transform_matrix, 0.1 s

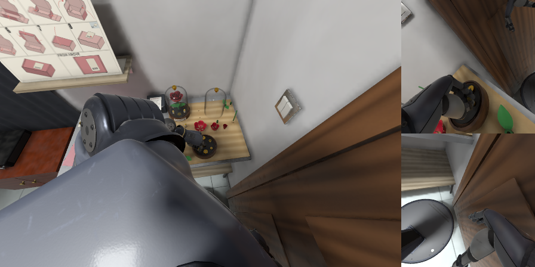R 152 -164 808, -43 0 -90, 89 15 -42, 96, tips 15 -12 123, 21 106 124, 4 106 125, -13 107 122, -28 104 102. L 265 287 865, 12 -9 -99, -68 72 -14, 0, tips 15 -43 122, 25 -57 126, 5 -47 122, -10 -43 56, -22 -42 51. Base. Head 51 60. Camera 90 50 1538, 32 38 -87, 77 -63 0
right matrix: -0.131 0.894 -0.429 0.152 0.989 0.147 0.005 -0.164 0.067 -0.424 -0.903 0.808; gripper: 0.096; thumb: 0.015 -0.012 0.123; index: 0.021 0.106 0.124; middle: 0.004 0.106 0.125; ring: -0.013 0.107 0.122; little: -0.028 0.104 0.102
left matrix: -0.724 -0.680 0.117 0.265 -0.690 0.719 -0.088 0.287 -0.025 -0.144 -0.989 0.865; gripper: 0.000; thumb: 0.015 -0.043 0.122; index: 0.025 -0.057 0.126; middle: 0.005 -0.047 0.122; ring: -0.010 -0.043 0.056; little: -0.022 -0.042 0.051
base: 0.000 0.000 0.000
head: 0.885 1.051

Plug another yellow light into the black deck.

right matrix: -0.131 0.893 -0.431 0.153 0.989 0.147 0.004 -0.164 0.067 -0.425 -0.903 0.808
left matrix: -0.724 -0.679 0.124 0.265 -0.690 0.718 -0.093 0.288 -0.026 -0.153 -0.988 0.856; thumb: 0.015 -0.044 0.122; index: 0.023 -0.051 0.124; middle: 0.006 -0.051 0.124; ring: -0.010 -0.042 0.059; little: -0.021 -0.041 0.053
head: 0.883 1.050
